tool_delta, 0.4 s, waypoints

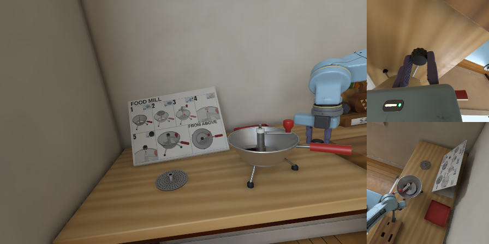R 391 264 471, -1 100 1, 61 1 -79, 32. Camera 338, -4 26 96, 99 17 0

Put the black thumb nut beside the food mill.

R500500552500500502489
